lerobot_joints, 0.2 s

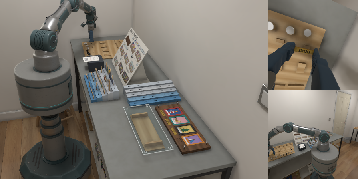R joints -68 67 51 5 55 59, 303 727 56, -2 14 -99, -11 98 14, 55. Torso joints 194. Base. Camera 327 -1655 974, 13 84 -52, 99 -14 3
{"j1.pos": -68.0, "j2.pos": 66.5, "j3.pos": 51.1, "j4.pos": 5.1, "j5.pos": 55.0, "j6.pos": 58.9, "grip.pos": 61, "t1.pos": 194.4, "forward.pos": 0.0, "left.pos": 0.0, "turn_left.pos": 0.0}

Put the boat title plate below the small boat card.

{"j1.pos": -67.9, "j2.pos": 66.1, "j3.pos": 51.7, "j4.pos": 5.2, "j5.pos": 54.7, "j6.pos": 58.8, "grip.pos": 58, "t1.pos": 194.5, "forward.pos": 4.3, "left.pos": -31.8, "turn_left.pos": 0.0}
